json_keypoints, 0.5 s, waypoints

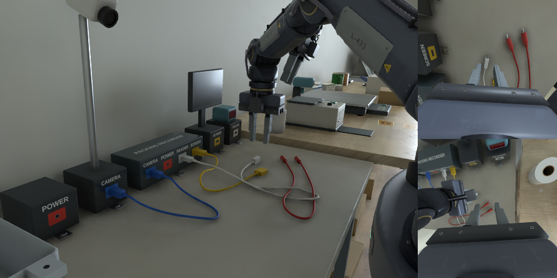R 468 -319 222, 24 25 -94, 0 -96 -26, 33. L 490 -196 72, -1 -1 -100, -100 -2 1, 28. Base. Camera 163 616 322, 49 -82 -29, -85 -52 2
{"right": {"points": [438.8, -350.0, 334.4, 468.2, -294.0, 229.2, 468.1, -344.9, 215.2]}, "left": {"points": [490.8, -194.8, 192.2, 466.3, -196.9, 72.4, 514.1, -195.8, 72.1]}, "base": [0.0, 0.0, 0.000]}

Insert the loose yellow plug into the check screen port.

{"right": {"points": [405.9, -452.3, 355.3, 431.7, -387.4, 254.2, 431.4, -437.0, 236.0]}, "left": {"points": [490.8, -208.4, 185.8, 467.6, -207.6, 65.7, 515.4, -209.0, 65.9]}, "base": [0.1, 0.0, 0.000]}
